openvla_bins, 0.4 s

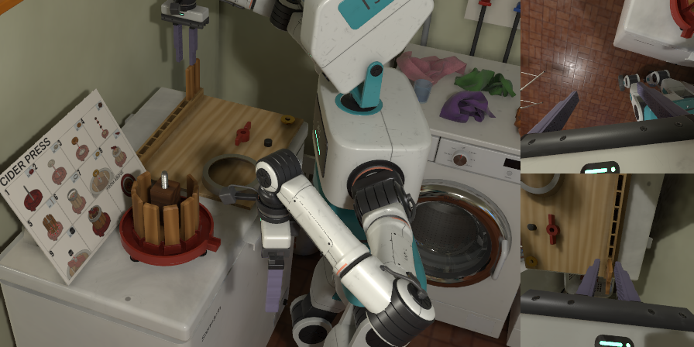R -219 -339 2090, -5 79 61, -93 -26 27, 32. L 18 198 1345, -5 78 62, -5 -62 78, 128. Base. Camera 1243, 5 -79 -62

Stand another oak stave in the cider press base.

131 129 178 128 125 126 63 128 128 128 128 128 128 255 128 128 128
